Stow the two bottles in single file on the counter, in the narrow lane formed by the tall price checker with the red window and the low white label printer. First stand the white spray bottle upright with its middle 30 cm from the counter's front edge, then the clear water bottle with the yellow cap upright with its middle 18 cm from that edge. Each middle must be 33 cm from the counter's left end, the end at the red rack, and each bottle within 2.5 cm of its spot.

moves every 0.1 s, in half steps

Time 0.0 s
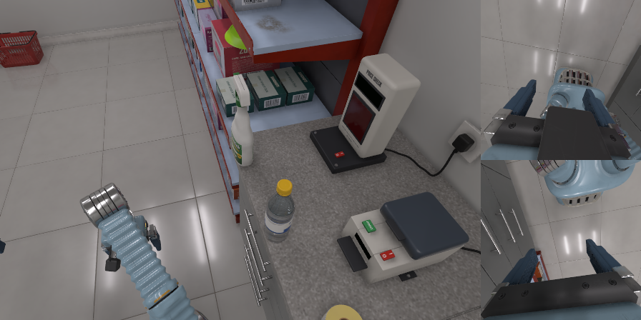C550 R429680324500600500403500474094e471660267 L324679323500600500597500526094e325661254

R501498498 L501498498
R501492498 L501492498
R501482498e500484500 L501480498e500484500
R498464499e500466500 L498464499e500466500
R500450497e500452500 L500450497e500452500
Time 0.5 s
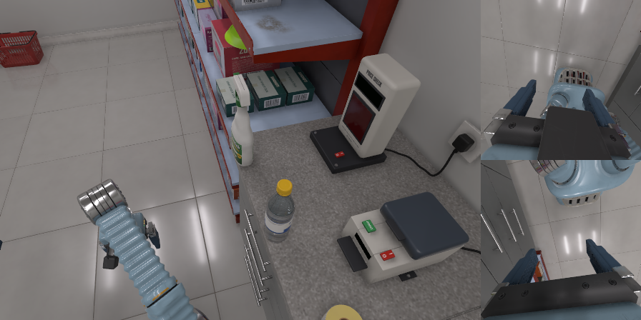C550 R429676324500600500403500474094e471657268 L324675323500600500597500525094e325658254

R500440497e498452506 L500440497e502454507
R501440498e498454506 L501440498e503456510
R500446500e498454503 L500446500e501454506
R500452500e499454502 L500452500e500454500
R500452497e500454500 L500452497e500454500
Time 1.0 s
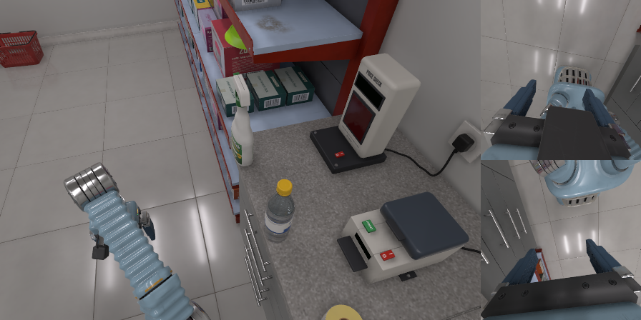C550 R429663324500600500403500474094e470645268 L324662323500600500597500525094e325647255

R500452497e500454500 L500452497e498454499
R500454497e501454498 L501454498e498454499
R501460498e502454497 L501460498e498454496
R501470498e502458494 L501468498e499456492
hold
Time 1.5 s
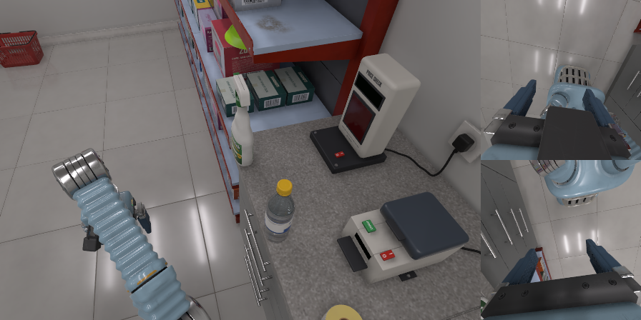C550 R429654324500600500403500475094e471634268 L324653323500600500597500525094e325635254

hold
R500496500
hold
hold
R502496497
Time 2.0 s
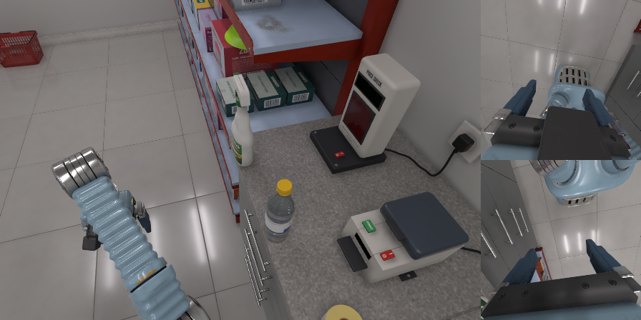C550 R429654324500600500403500474094e471633268 L324653323500600500597500525094e325634254

R508496496507494498500
R517494497513488492500
R530490500521478485500
R542488503526468477500
R555486506530460470500
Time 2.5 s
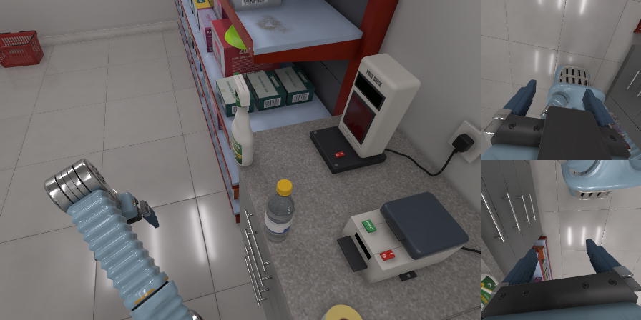C550 R436652324510598516410516459094e473634262 L324653323500600500597500525094e325634254

R560482506528456461500
R562478510525456456500
R561476515521456454500
R561476518517456450500
R560474519514456451500
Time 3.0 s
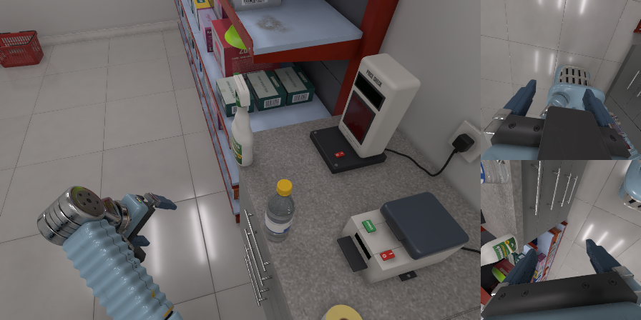C550 R450648328534585541444553437094e478636252 L324653323500600500597500525094e325634254

R560472524510456448500
R560470526510456448497
R559470531509456447500
R556470531509458447495
R555468537507458446500
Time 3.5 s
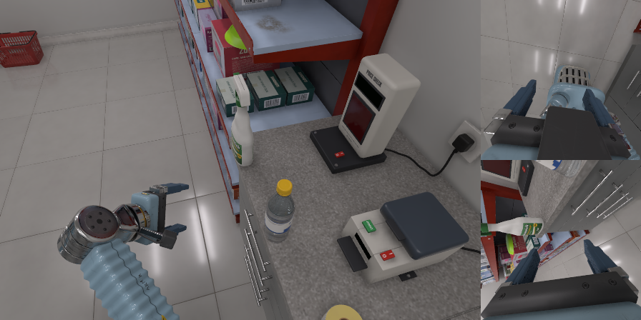C550 R465641335547563562497572430086e483639245 L324653323500600500597500525094e325634254

R554466542507460446494
R555466547507460446500
R552464550508460444493
R552464555507460443500
R548462560507462443495
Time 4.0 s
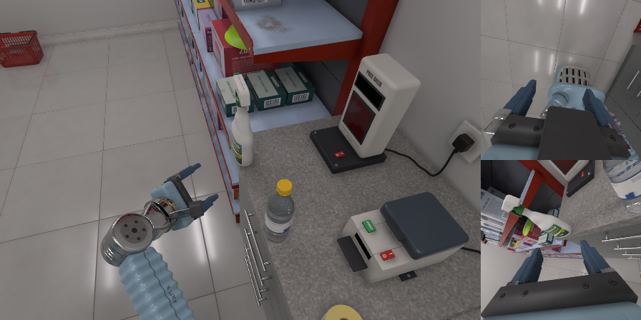C550 R478633348546537581552563442068e488644239 L324653323500600500597500525094e325634254

R546462566505466442500e524514500
R544462572506470440500
R541462579505472439500
R539462583503476438500
R534464579500484438500
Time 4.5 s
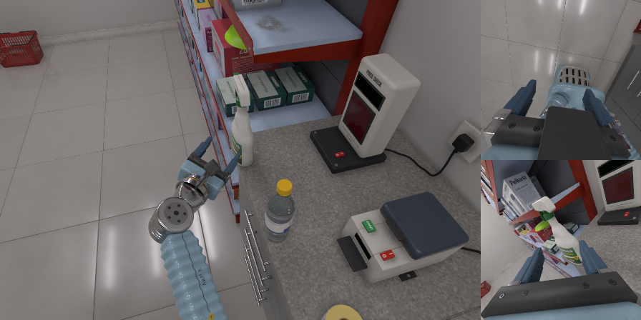C550 R488625367538513592588527460068e491645242 L324653323500600500597500525094e325634254

R527468574498490444500
R518476557497496456500
R512482541498500469500
R506488522
R501492508502500494500
